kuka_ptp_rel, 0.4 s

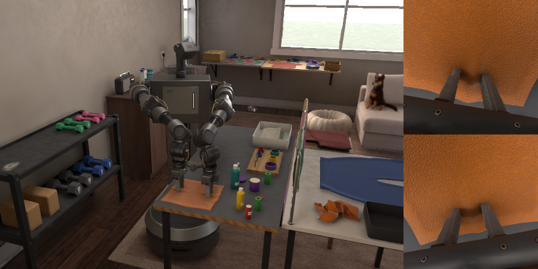R joints 94 -17 -132 44 -60 33 89, 623 10 16, 0 0 -100, 93 -36 0, 36. L joints 93 -2 -131 40 -63 32 28, 678 154 16, 0 0 -100, -94 35 0, 35. Torso joints 653. Base. Camera 2166 81 906, -93 2 -36, 2 100 1

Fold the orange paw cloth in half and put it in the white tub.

R: PTP_REL {A1 -0.17, A2 -0.63, A3 -0.87, A4 -1.11, A5 -0.19, A6 1.08, A7 -0.34}
R: GRIP(27.9)
L: PTP_REL {A1 0.07, A2 0.23, A3 0.37, A4 0.47, A5 0.03, A6 -0.53, A7 0.17}
L: GRIP(28.2)
